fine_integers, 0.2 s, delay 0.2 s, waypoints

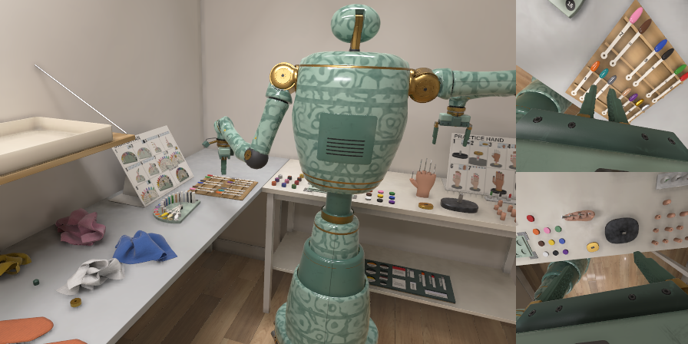R 319 -439 292, 0 0 -100, 0 -100 0, 110. L 163 528 113, 0 2 -100, 92 40 0, 20. Base. Camera -1342 18 654, 92 21 -32, 23 -97 2
31859,-43910,29212,31413,-12,-10,11000,16331,52791,11286,-17145,-26173,-207,2033,0,0,0

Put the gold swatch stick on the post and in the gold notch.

31936,-43918,29190,31419,-12,-8,11000,27069,48331,9562,-21702,-22725,-142,2033,7,41,-1
